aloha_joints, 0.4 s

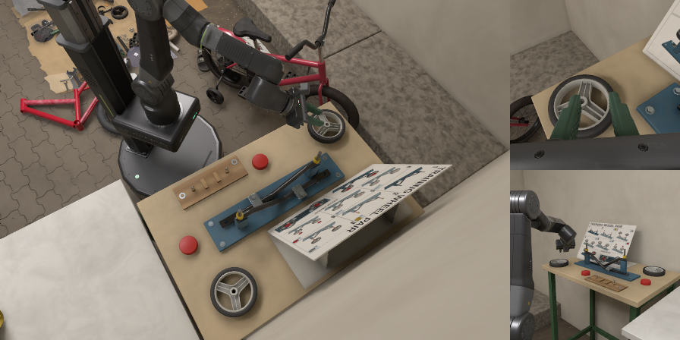R joints 4 23 76 42 37 127, 684 -7 110, 75 34 -57, 41 -91 0, 32. Torso joints 242. Camera 688 -628 964, -13 40 -91, 93 36 3
[0.075, 0.398, 1.335, 0.729, 0.639, 2.218, 0.29, 0.242]

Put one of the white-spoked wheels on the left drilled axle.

[-0.109, 0.482, 1.396, 0.398, 0.298, 2.689, 0.29, 0.242]
